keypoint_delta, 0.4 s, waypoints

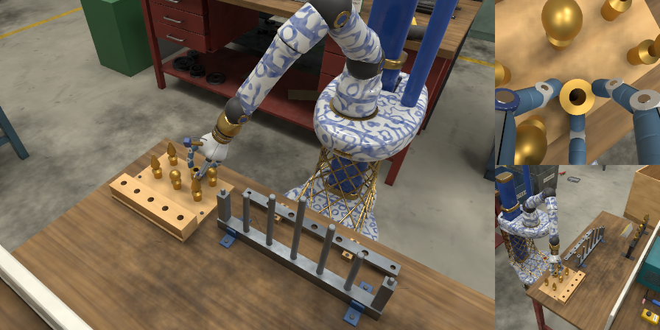R -151 748 753, -51 86 -2, 6 6 100, 35, tips 0 -27 147, 22 13 148, -21 12 147. Base. Camera 777, 0 69 72, 100 0 0

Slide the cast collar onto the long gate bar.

R500500500501502518499499482t500509497i488493495m509495496 B500500500
